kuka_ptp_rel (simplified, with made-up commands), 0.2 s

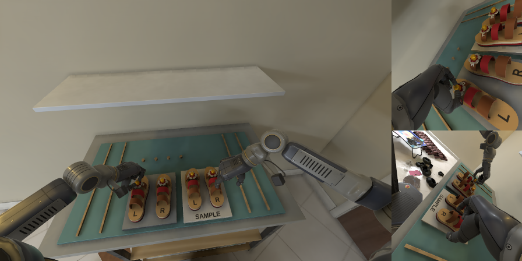R joints 51 71 -90 99 101 -71 -57, 399 -100 139, 0 0 -100, -17 99 0, 43, tips 15 7 125, 15 87 125, 7 43 74, -10 40 66, -22 39 59. L joints 90 66 -106 115 58 -50 6, 413 260 88, 0 0 -100, -90 43 0, 3, tips 17 -33 107, 18 -60 109, 7 -43 74, -10 -40 66, -21 -39 59. Torso joints 603. Base. Camera 115 5 670, 73 4 -68, 5 -100 0

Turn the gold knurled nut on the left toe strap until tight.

R: GRIP(42.7)
L: PTP_REL {A1 -1.95, A2 3.52, A3 0.15, A4 -3.55, A5 12.69, A6 2.37, A7 -15.49}
L: GRIP(0.0)
L: SET_thumb({thumb_x 0.8, thumb_y -1.4, thumb_z -2.7})
L: SET_index({index_x 1.1, index_y 1.7, index_z -2.1})
L: SET_middle({middle_x 0.0, middle_y 0.1, middle_z -2.7})
L: SET_ring({ring_x 0.1, ring_y -0.5, ring_z -2.3})
L: SET_little({little_x 0.3, little_y -0.5, little_z -2.5})
